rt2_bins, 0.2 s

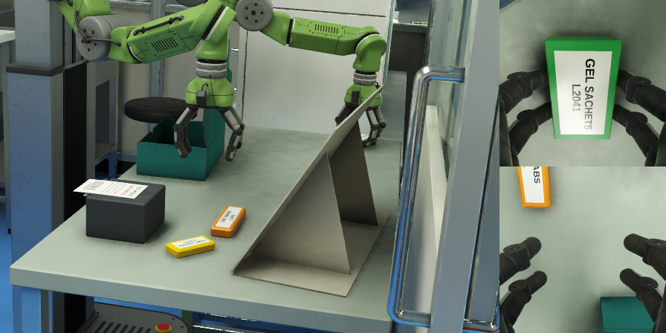R 363 -339 915, 1 1 -100, -100 -6 -1, 73, tips 18 -44 146, 18 45 147, -18 45 147, -18 -44 146. L 625 277 818, 0 0 -100, 90 -44 0, 53, tips 18 34 146, 18 -35 146, -18 -34 146, -18 34 146. Base. Camera 724 -1826 1342, -17 94 -29, 98 20 6

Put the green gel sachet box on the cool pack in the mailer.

0 128 128 128 128 128 128 107 128 128 128 128 128 128 128 128 128 128 128 128 128 128 158 128 128 128 178 128 128 128 128 128 128 128 128 128 128 127 128 128 128 128
